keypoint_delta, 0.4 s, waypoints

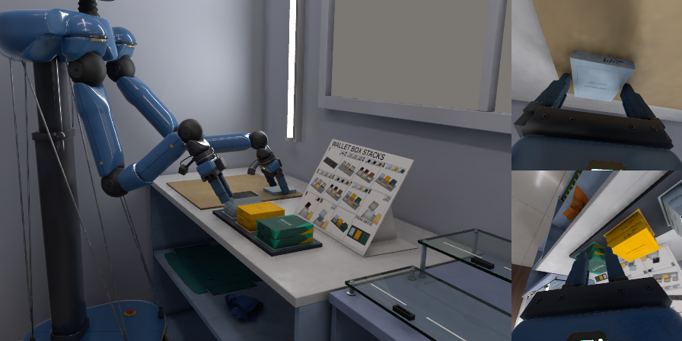R -87 385 1395, 48 88 -8, 17 0 99, 32. L 99 482 1901, 39 90 19, -44 0 90, 94. Base. Camera 513, 0 21 98, 100 -1 0

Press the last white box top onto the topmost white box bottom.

R499499501 L501501499506500486493501517 B500500500
